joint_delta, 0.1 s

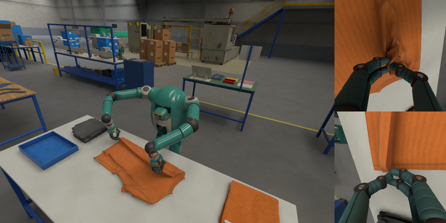R joints 73 66 -70 95 99 -90 48, 410 -282 55, -33 3 -94, 94 -7 -34, 0, tips 0 -3 141, 12 7 145, -12 1 143. L joints 92 47 -90 66 103 -91 15, 514 242 67, -31 13 -94, -88 34 33, 0, tips 0 7 142, 12 -7 144, -12 -7 145. Torso joints 470. Base. Camera 1189 656 909, -78 -44 -45, -52 86 5

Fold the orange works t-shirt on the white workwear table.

R495505501511488515505500t500518489i500480490m500488493 L492513504523494523512501t500478487i500517491m500520490 B500500500
